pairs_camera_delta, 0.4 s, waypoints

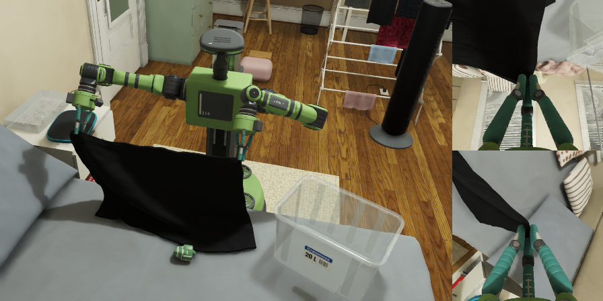R -545 -69 1524, -16 98 -11, -9 -13 -99, 10. L 49 25 1456, -17 98 -11, 89 20 40, 9. Camera 1222, 6 -81 -58

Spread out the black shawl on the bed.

R: position x=-6 y=-31 z=-106 rotation rx=-14.9 ry=-2.2 rz=+2.0 grip=-4 | L: position x=-6 y=-31 z=-105 rotation rx=-15.2 ry=-2.2 rz=+1.5 grip=-3
